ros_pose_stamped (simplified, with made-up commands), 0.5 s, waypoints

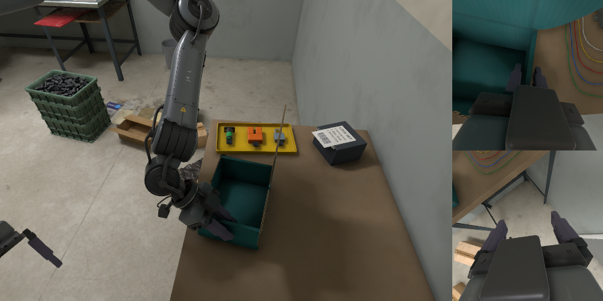R 328 -234 117, 71 3 -71, 1 -100 -3, 94. L 551 94 64, 66 22 -72, 32 -95 0, 28. Base. Camera 729 -185 651, -39 59 -70, 83 56 1
right_pose: {position: {x: 0.3276, y: -0.2340, z: 0.1172}, orientation: {x: -0.924, y: 0.000, z: -0.382, w: 0.017}}
right_gripper: {position: 0.0940}
left_pose: {position: {x: 0.5514, y: 0.0939, z: 0.0643}, orientation: {x: -0.915, y: -0.150, z: -0.369, w: 0.062}}
left_gripper: {position: 0.0276}
base: {forward: 0.0000, left: 0.0000, turn_left: 0.000}

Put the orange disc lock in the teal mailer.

right_pose: {position: {x: 0.3276, y: -0.2338, z: 0.1171}, orientation: {x: -0.924, y: 0.000, z: -0.382, w: 0.017}}
left_pose: {position: {x: 0.5369, y: 0.0889, z: 0.0794}, orientation: {x: -0.914, y: -0.151, z: -0.371, w: 0.063}}
left_gripper: {position: 0.0397}
base: {forward: -0.0002, left: 0.0003, turn_left: 0.000}
